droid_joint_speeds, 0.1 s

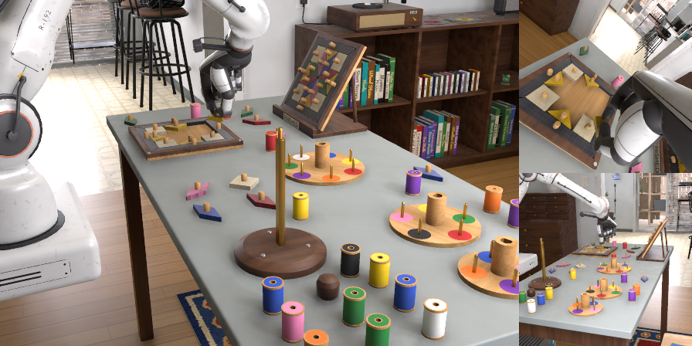R joints -20 27 95 30 64 -116, 560 339 830, 0 3 -100, -4 100 4, 0, tips 24 51 154, 26 79 156, 9 64 89, -14 60 80, -31 60 73. Torso joints 382. Base. Camera 75 -1003 1246, 38 85 -37, 91 -41 -1

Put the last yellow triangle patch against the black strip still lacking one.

[-0.24, 0.32, -0.48, -0.22, 0.25, -0.02, 1.00, 0.000, 0.000, 0.000, 0.000, 0.000, 0.000, 0.000, 0.000, 0.000, 0.000, 0.000, 0.000, 0.000, 0.000, 0.000, -0.001, 0.000, 0.000, 0.00]
